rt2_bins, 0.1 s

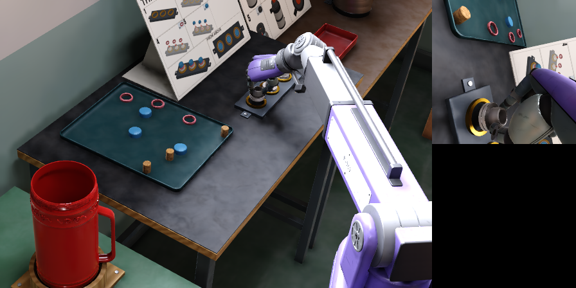R 429 -663 59, 7 -44 -90, 98 22 -3, 5, tips 15 29 121, 15 65 123, 7 32 70, -8 28 65, -17 31 56. Base. Camera 246 951 1200, 13 -76 -64, -96 -25 10

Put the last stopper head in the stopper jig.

0 128 127 127 128 126 128 255 128 128 128 128 128 128 128 128 128 128 128 128 128 128 128 128 128 128
